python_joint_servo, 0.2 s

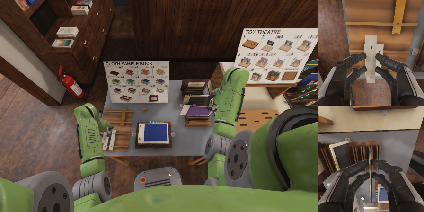R joints 30 -25 77 54 132 137 -71, 418 -377 981, 1 7 -100, -98 18 0, 0, tips 19 -9 146, 18 7 146, -18 7 146, -18 -9 146. L joints 10 -32 63 63 141 116 -150, 414 260 877, 0 1 -100, -19 -98 -1, 19, tips 18 16 146, 18 -18 146, -18 -17 146, -18 17 146. Torso joints 822. Base. Head -10 60. Camera 97 -13 1652, 49 -9 -87, -17 -98 0
right.servo_j([0.532, -0.437, 1.347, 0.947, 2.302, 2.399, -1.242])
right.gripper.move(0.000)
right.move_thumb(0.019, -0.009, 0.146)
right.move_index(0.018, 0.007, 0.146)
right.move_middle(-0.018, 0.007, 0.146)
right.move_ring(-0.018, -0.009, 0.146)
left.servo_j([0.181, -0.553, 1.102, 1.104, 2.461, 2.020, -2.621])
left.gripper.move(0.019)
left.move_thumb(0.018, 0.016, 0.146)
left.move_index(0.018, -0.018, 0.146)
left.move_middle(-0.018, -0.017, 0.146)
left.move_ring(-0.018, 0.017, 0.146)
torso.move(0.822)
base.move(0.000, 0.000, 0.000)
head.move(-0.175, 1.046)

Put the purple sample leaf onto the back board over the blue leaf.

right.servo_j([0.474, -0.459, 1.348, 0.976, 2.374, 2.471, -1.204])
right.move_thumb(0.019, 0.004, 0.140)
right.move_index(0.018, -0.012, 0.138)
right.move_middle(-0.018, -0.012, 0.137)
right.move_ring(-0.018, 0.010, 0.137)
left.servo_j([0.031, -0.583, 1.128, 1.147, 2.431, 2.087, -2.499])
left.gripper.move(0.004)
left.move_thumb(0.018, 0.004, 0.141)
left.move_index(0.018, 0.000, 0.139)
left.move_middle(-0.018, 0.003, 0.138)
left.move_ring(-0.018, -0.001, 0.139)
